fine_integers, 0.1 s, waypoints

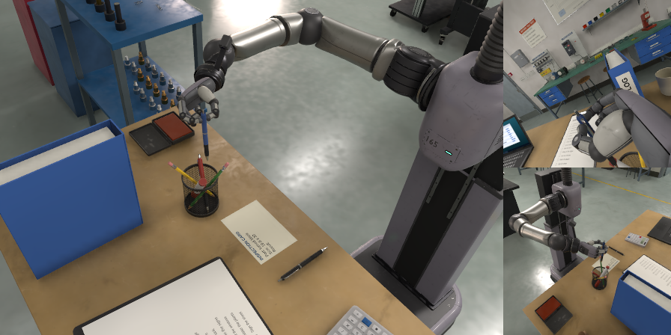R 577 -268 264, 24 95 -19, 96 -26 -9, 1, tips 14 28 90, 16 45 92, 6 37 54, -9 36 47. Camera 944 318 844, -45 -54 -71, -79 62 3
57666,-26761,26448,-15869,-11237,-12193,108,1413,2768,9037,1563,4542,9176,574,3729,5368,-851,3638,4716

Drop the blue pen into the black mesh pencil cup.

57272,-26875,23227,-15856,-11273,-12139,0,1471,3263,8840,1662,3954,8872,575,3731,5383,-849,3641,4708
